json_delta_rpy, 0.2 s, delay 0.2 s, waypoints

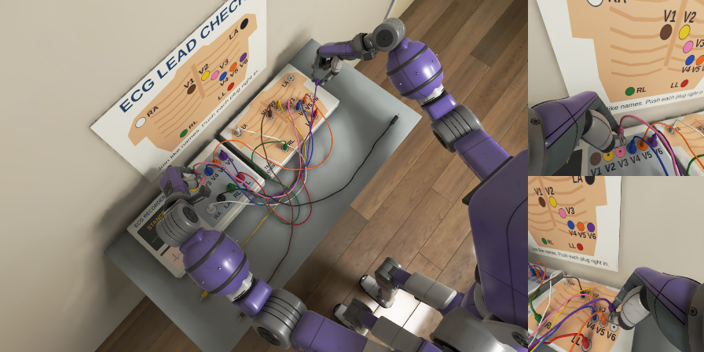R 661 -279 135, -3 52 -85, 100 6 0, 1, tips 13 35 124, 16 57 126, 6 45 63, -10 43 56. L 726 159 150, 2 -54 -84, -100 -3 0, 1, tips 18 -34 125, 16 -57 126, 6 -45 63, -10 -44 56. Base. Camera 401 243 1054, 20 -21 -96, -75 -66 -1

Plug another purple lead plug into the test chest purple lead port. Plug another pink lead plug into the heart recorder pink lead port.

{"right": {"position": {"x": 3.1, "y": -0.6, "z": -13.2}, "grip": 0.00, "thumb": {"thumb_x": 2.5, "thumb_y": 9.5, "thumb_z": -2.8}, "index": {"index_x": 2.2, "index_y": -8.9, "index_z": -2.9}, "middle": {"middle_x": 0.0, "middle_y": 0.0, "middle_z": -0.1}, "ring": {"ring_x": 0.0, "ring_y": -0.2, "ring_z": 0.3}}, "left": {"position": {"x": 2.3, "y": -1.6, "z": -13.4}, "rotation": {"roll": 0.4, "pitch": 0.1, "yaw": 0.4}, "grip": 0.00, "thumb": {"thumb_x": -1.0, "thumb_y": -10.0, "thumb_z": -3.0}, "index": {"index_x": 1.4, "index_y": 9.0, "index_z": -3.0}, "middle": {"middle_x": 0.0, "middle_y": 0.0, "middle_z": -0.1}, "ring": {"ring_x": -0.4, "ring_y": 0.3, "ring_z": 0.3}}, "base": {"forward": -0.1, "left": 0.1, "turn_left": 0.0}}
